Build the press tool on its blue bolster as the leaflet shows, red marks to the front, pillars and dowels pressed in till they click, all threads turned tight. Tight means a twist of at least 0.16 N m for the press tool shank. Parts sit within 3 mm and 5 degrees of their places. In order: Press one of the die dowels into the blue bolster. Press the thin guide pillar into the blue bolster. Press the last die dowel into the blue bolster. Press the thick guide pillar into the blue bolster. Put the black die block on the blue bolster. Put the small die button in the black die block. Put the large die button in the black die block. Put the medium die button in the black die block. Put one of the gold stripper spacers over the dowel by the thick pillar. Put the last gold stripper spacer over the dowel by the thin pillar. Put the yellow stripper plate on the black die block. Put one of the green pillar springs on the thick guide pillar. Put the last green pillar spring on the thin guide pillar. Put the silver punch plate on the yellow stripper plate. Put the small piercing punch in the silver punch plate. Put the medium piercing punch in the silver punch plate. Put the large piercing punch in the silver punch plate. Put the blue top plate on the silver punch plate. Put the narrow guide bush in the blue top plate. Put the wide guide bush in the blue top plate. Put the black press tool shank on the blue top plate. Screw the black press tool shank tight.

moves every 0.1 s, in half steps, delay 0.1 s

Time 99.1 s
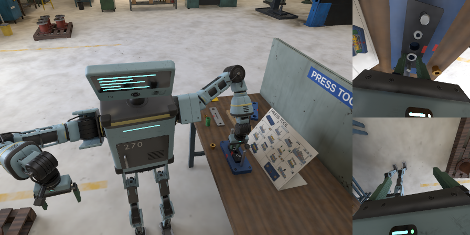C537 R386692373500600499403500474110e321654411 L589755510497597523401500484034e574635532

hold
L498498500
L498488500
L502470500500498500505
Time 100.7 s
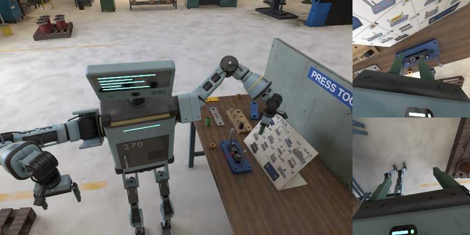C537 R386692373500600499403500474110e321654411 L622712502491600503459499409040e566625535

L577432484500438490500
L569440486500444490500
L552456490499458492500
L531472495501474496500
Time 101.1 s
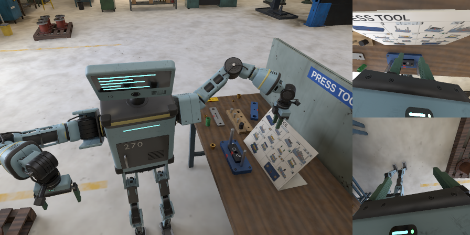C537 R386692373500600499403500474110e321654411 L639697498498600499504499400040e570624527

L514488498500488498500
hold
hold
L500500500
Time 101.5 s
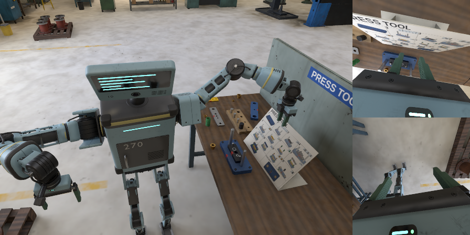C537 R386692373500600499403500474110e321654411 L643694498500600499516499401040e572624525

hold
B501503500
B503508500
B505513500
B507517500
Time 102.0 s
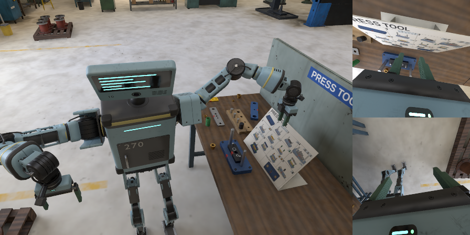C537 R387692372501600499403500474110e322654411 L645693497500600499516499401040e573624525

B509522500
B511527500
B512530500
B514533500
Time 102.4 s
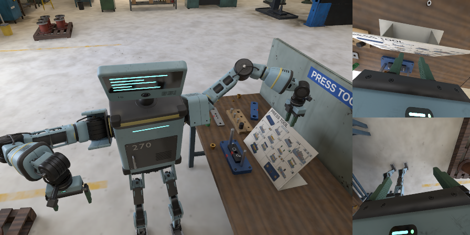C537 R398692371501600499403500474110e332654410 L655693496500600499516499401040e583624524

B515535500
B515536500
B515537500
B515537500
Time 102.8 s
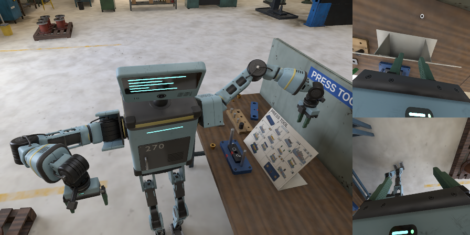C537 R415692369500600499403500474110e348654408 L672694494500600499516499401040e599624522

B515537500
B514535500
B513533500
B512530500
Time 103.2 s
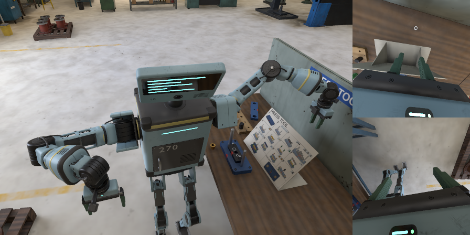C537 R432692367500600499403500474110e364654406 L689694492500600499516499401040e616624520

B511527500
B509522500
B508518499
B506513499
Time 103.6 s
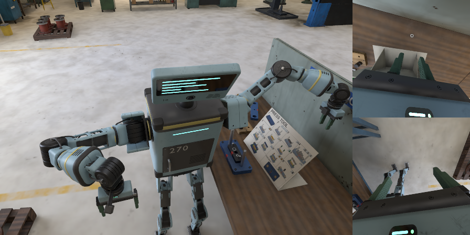C537 R443692366500600499403500474110e377654405 L701694491500600499516499401040e628624518

B503508500
hold
hold
hold
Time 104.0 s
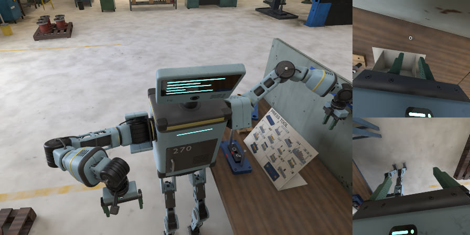C537 R446692365500600499403500474110e381654404 L704694490500600499516499401040e632624517

hold
hold
hold
hold
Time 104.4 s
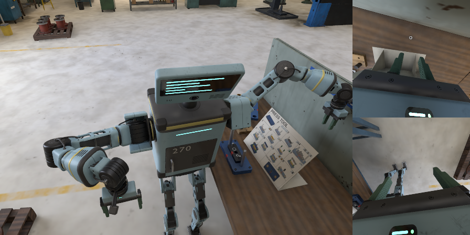C537 R446692365500600499403500474110e381654404 L703694490500600499516499401040e632624517

hold
hold
hold
L500514500
L500534500
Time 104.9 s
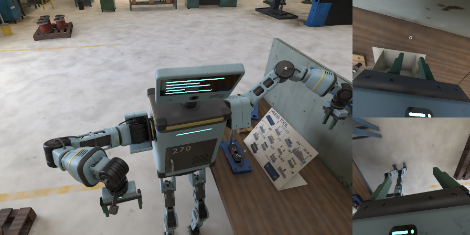C537 R446692365500600499403500474110e381654404 L703694490500600499516499401040e632624517

L500564500
L500586500
L500602502
L500606502
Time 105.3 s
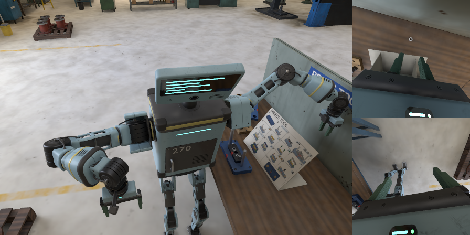C537 R446692365500600499403500474110e381654404 L703708490500600499516499401040e635629518

L500608500e526540490
L500608500e526542486
L500606502e526548486
L500602502e526550486
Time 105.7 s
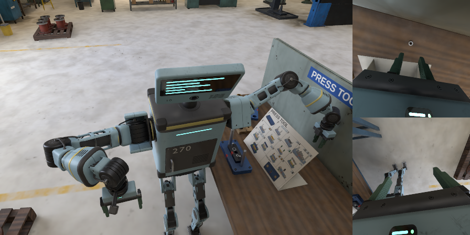C537 R446692365500600499403500474110e381654404 L703732490500600499516499401040e640638517

L500588500
L500572500
L500564502
L500556500
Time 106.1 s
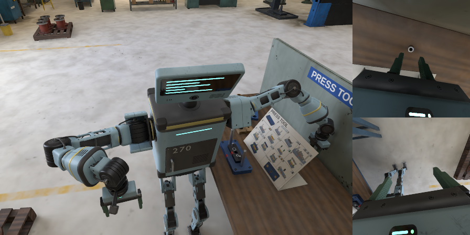C537 R446692365500600499403500474110e381654404 L703750490500600499516499401040e645648514

L500546500
L500536500
L500520500
hold
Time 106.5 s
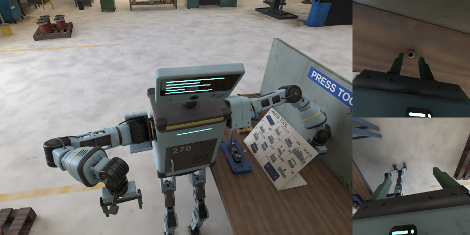C537 R446692365500600499403500474110e381654404 L703759490500600499516499401040e647654512

hold
hold
hold
L500510500
L500520502
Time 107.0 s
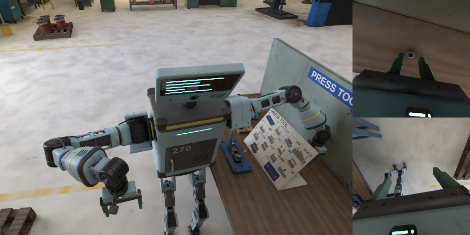C537 R446692365500600499403500474110e381654404 L703760490500600499516499401040e648655512

L500526502
L502522502
L500514500
hold
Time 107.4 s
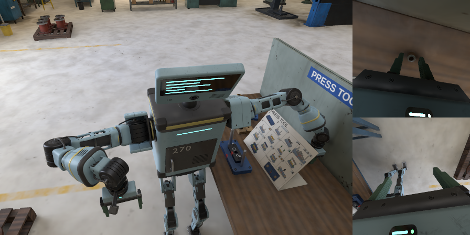C537 R446692365500600499403500474110e381654404 L703764491500600499517499401040e648658511

hold
L500500500500500500461
hold
hold
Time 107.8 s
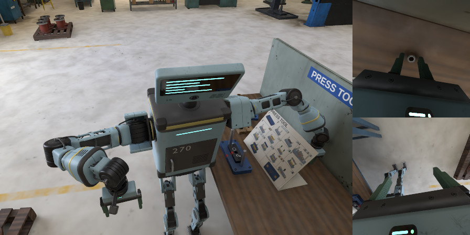C537 R446692365500600499403500474110e381654404 L703765491500600499517499401030e648659510

hold
L500498500
L500488500
L500472500
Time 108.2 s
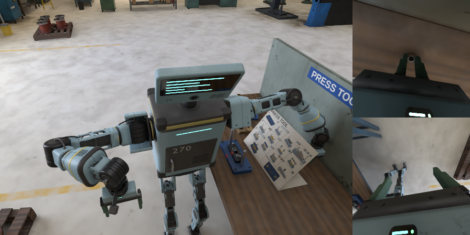C537 R446692365500600499403500474110e381654404 L703764491500600499517499401020e648658510

L500444500
L500420500
L500402500
L500394500
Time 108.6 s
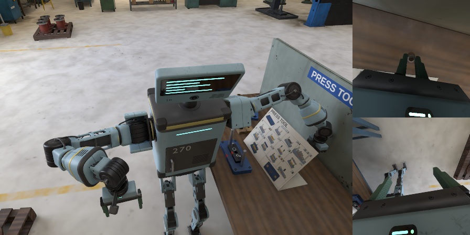C537 R446692365500600499403500474110e381654404 L703751491500600499517499401020e646651513

L500390500
L500392500
L500392500
L500392500
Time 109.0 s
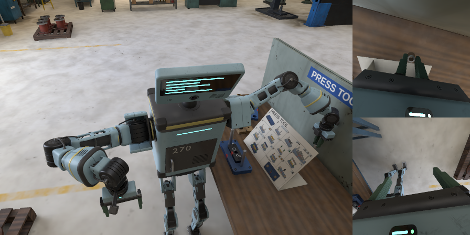C537 R446692365500600499403500474110e381654404 L703728491500600499516499401020e640638517

L500390500
L500392500e476458498
L500400500e479462495
L500412500
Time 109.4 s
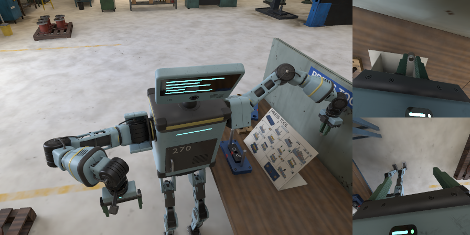C537 R446692365500600499403500474110e381654404 L703704491500600499516499401020e635629519

L502436500
L502462500
L500482500
L500494500
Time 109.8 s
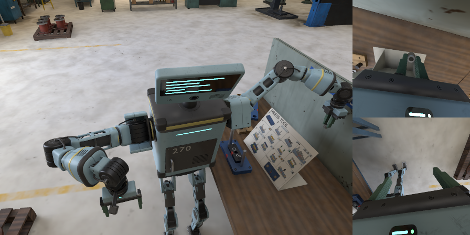C537 R446692365500600499403500474110e381654404 L703692491500600498516499401020e632625518

hold
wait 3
B499497500
B497493500
B495488500
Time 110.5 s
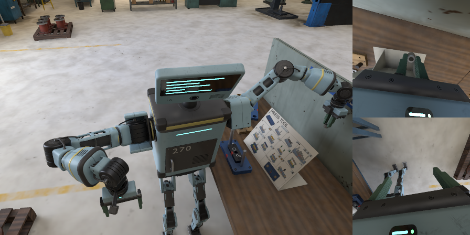C537 R446692365500600499403500474110e381654404 L703692491500600499516499401020e631624518

B494482500
B492477500
B490474501
L498498500 B489471501
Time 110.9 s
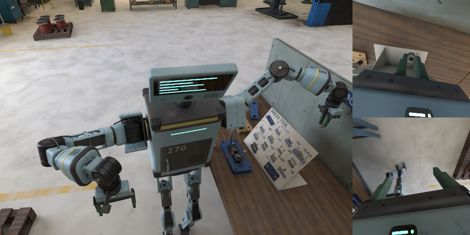C537 R438692366500600499403500474110e373654405 L696692492500600499516499401020e624624519

B488467500
B487465500
B486463500
B486463501
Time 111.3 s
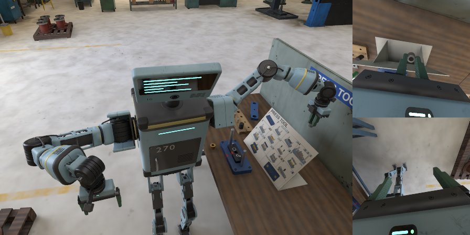C537 R424692367500600499403500474110e359654406 L681692493500600499516499401020e609624520

B486463501
B487463500
B487465500
B488467500
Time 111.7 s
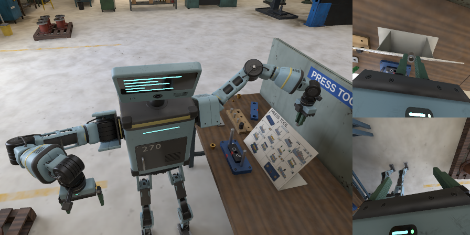C537 R407692369500600499403500474110e342654407 L664692495500600498516499401020e592624522

B489470501
B490473500
B491477500
B493482500
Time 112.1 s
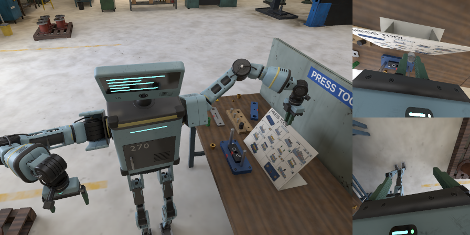C537 R393692370500600499404500474110e328654408 L650692497500600499516499401020e578624523

B495487501
B497491500
hold
hold
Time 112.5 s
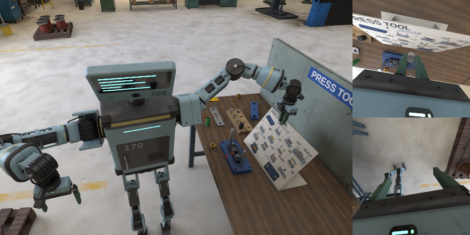C537 R386692370500600499404500474110e321654409 L643692497500600499517499401020e571624524

hold
hold
hold
hold
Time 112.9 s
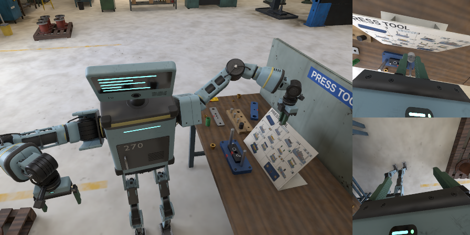C537 R387692370500600499404500474110e321654409 L643692497500600499516499401020e572624524

hold
hold
hold
L490508500500508500500
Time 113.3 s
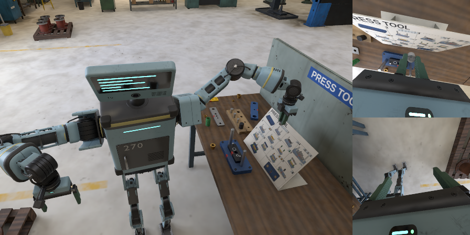C537 R386692370500600499404500474110e321654409 L643692497500600499516499401020e571624524

L477518503500518500500
L459536504500534500500
L443550505500548500500
L430560507500558500500
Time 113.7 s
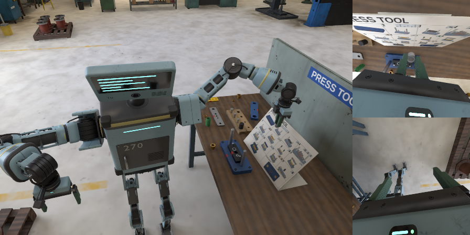C537 R386692370500600499404500474110e321654409 L637698498500600499498499400020e569624528

L424566506500564502500
L422568506500568502500
L422568506500566500500e474506534
L422568508500566500500e475504531
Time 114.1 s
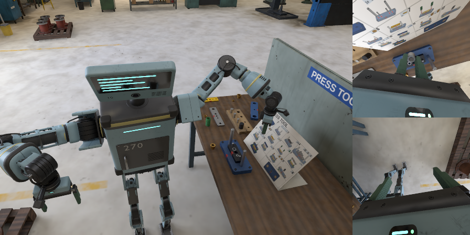C537 R386692370500600499404500474110e321654409 L621712499500600499452499412020e563625537

L422568508500566500500
L424568506500566502500
L424568506500566500500
L426570507500564500500
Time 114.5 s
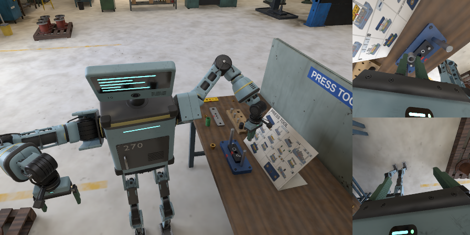C537 R386692370500600499404500474110e321654409 L605727501500600499416499445020e558627543

L430574505500558500500
L447578504500544500500
L465576503500528500500
L484560501500514502500
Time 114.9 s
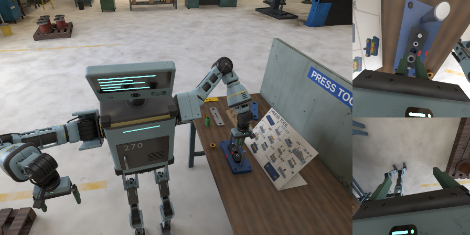C537 R386692370500600499404500474110e321654409 L591743502500600499402500480020e560630545

L496538501
L500516502
hold
hold
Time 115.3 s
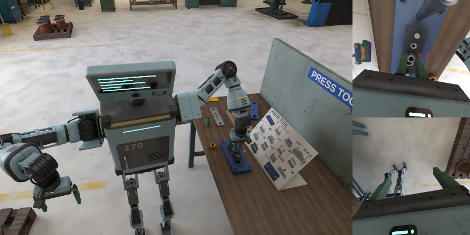C537 R386692370500600499404500474110e321654409 L590750502500600499401499484020e565634542

L500500500
hold
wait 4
L500502500500502498500
L500504500
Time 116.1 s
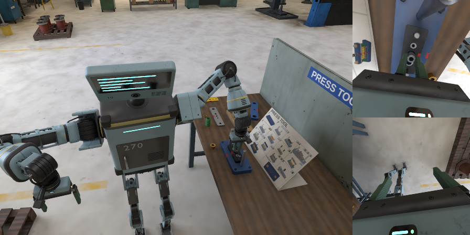C537 R386692370500600499404500474110e321654409 L590750502500600499401499484020e565634542

L500506500
L502508500
L500510500
L500510500
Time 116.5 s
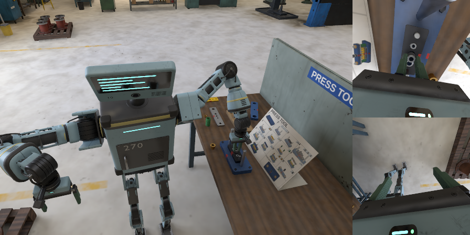C537 R386692370500600499404500474110e321654409 L590752502500600499401500485020e565635542

L500510500
L500510500
L500510500
L500510500
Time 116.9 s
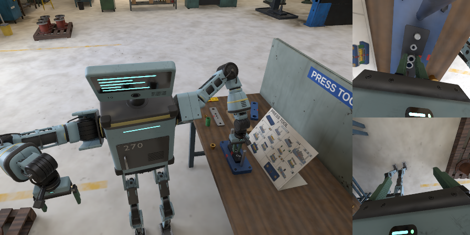C537 R386692370500600499404500474110e321654409 L590754502500600499401500485020e567636541

L500510500
L502510500
L502510500
L502510500
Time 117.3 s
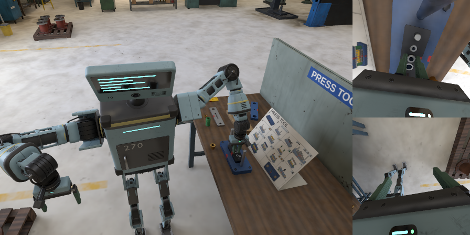C537 R386692370500600499404500474110e321654409 L590756502500600499401500485020e568637540

L500512500
hold
L502502500
hold
hold
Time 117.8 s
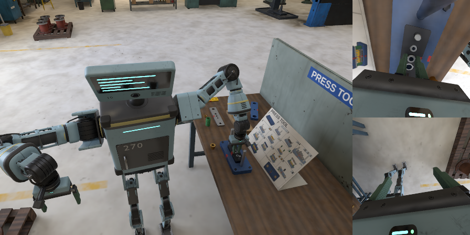C537 R386692370500600499404500474110e321654409 L590756502500600499401500485020e568637540

hold
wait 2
L500500500
hold
hold
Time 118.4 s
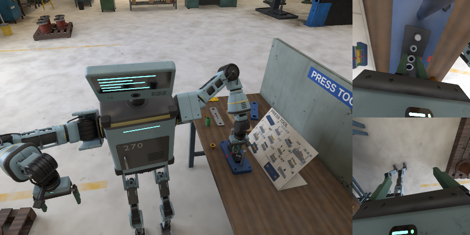C537 R386692370500600499404500474110e321654409 L590756502500600499401500485020e568637540

hold
L500500500500500500511
hold
hold
hold
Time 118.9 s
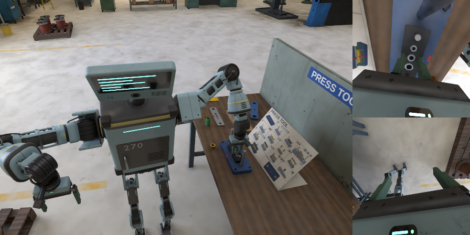C537 R386692370500600499404500474110e321654409 L590756502500600499401500485031e568637540

L500496500
L500484500
L504462499502500500508
L513434496
L524414490
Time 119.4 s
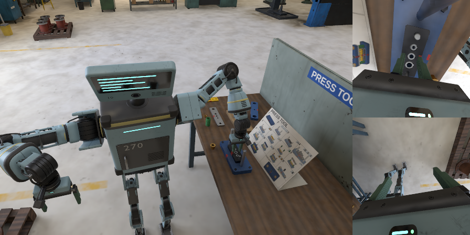C537 R386692370500600499404500474110e321654409 L591752502500600500401500485035e566634541

L539408482e463476518
L550410477e475488514
L554416476
L550428477
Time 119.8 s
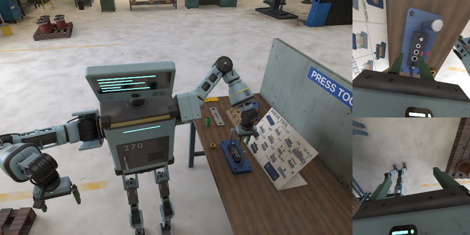C537 R386692370500600499404500474110e321654409 L598733499500600500401500485039e559629544

L537452484
L522472489
hold
L502498498
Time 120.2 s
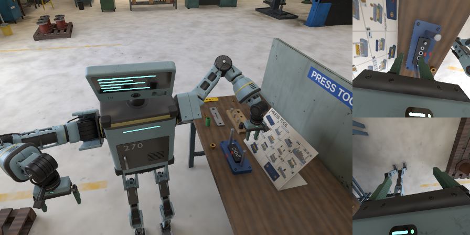C537 R386692370500600499404500474110e321654409 L606721495500600500401500485039e559628543

hold
hold
B500501501
B501503507
B501507516
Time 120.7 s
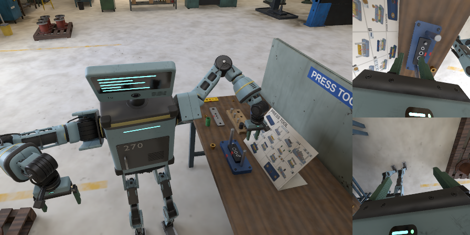C537 R387692370500600499404500473110e321654409 L606721495500600500401500485039e559628543

B502511526
B502516535
B503520544
B503524552
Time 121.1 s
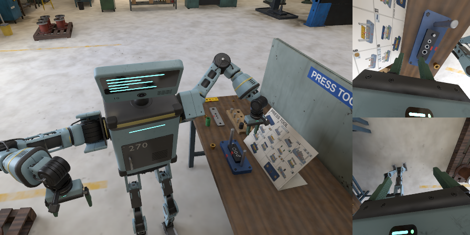C537 R401692366501600499406500465110e331654401 L609721509500600500403500476039e559628552

B503527559
B503529566
B503531571
B503534576
